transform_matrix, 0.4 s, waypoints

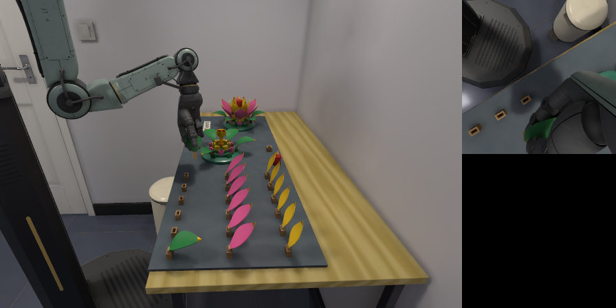R 339 -157 141, -21 -75 -63, 17 60 -78, 0, tips 20 46 148, 31 62 149, 8 61 150, -13 52 68. Base. Camera -52 -815 509, 56 68 -47, 77 -64 0
matrix: -0.963 0.167 -0.209 0.339 0.268 0.604 -0.751 -0.157 0.001 -0.779 -0.627 0.141; gripper: 0.000; thumb: 0.020 0.046 0.148; index: 0.031 0.062 0.149; middle: 0.008 0.061 0.150; ring: -0.013 0.052 0.068
base: 0.000 0.000 0.000

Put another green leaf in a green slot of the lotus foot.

matrix: -0.979 -0.127 0.158 0.377 -0.203 0.616 -0.761 -0.111 0.000 -0.778 -0.629 0.141; thumb: 0.021 0.052 0.146; index: 0.030 0.060 0.148; middle: 0.008 0.059 0.148; ring: -0.013 0.051 0.068
base: 0.000 0.000 0.001
